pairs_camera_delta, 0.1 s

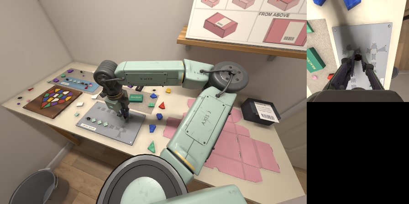R -150 69 538, 1 66 75, -39 69 -61, 18. Base. Head -11 49. Camera 1291, 0 -66 -75

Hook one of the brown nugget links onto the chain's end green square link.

position x=-44 y=+22 z=-13 rotation rx=+0.0 ry=-2.4 rz=-1.9 grip=-4
